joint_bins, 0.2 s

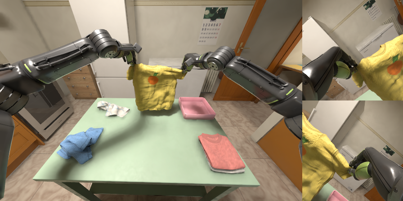R joints 96 42 -73 88 54 -51 39, 674 -166 1114, 54 14 -83, 80 22 56, 0, tips 15 37 124, 21 51 126, 2 48 125, -13 47 122, -28 49 109. L joints 110 34 -85 87 55 -57 53, 659 111 1156, 53 -10 -84, -83 16 -54, 0, tips 14 -40 124, 22 -52 126, 2 -47 123, -13 -47 122, -28 -49 109. Torso joints 321. Base. Camera 111 2 1306, 81 2 -58, 2 -100 0

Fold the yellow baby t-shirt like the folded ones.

119 130 128 134 115 131 140 0 128 128 128 128 128 128 128 128 128 128 128 128 128 128 128 120 131 127 136 114 131 138 0 128 128 128 128 128 128 128 128 128 128 128 128 128 128 128 128 128 128 128
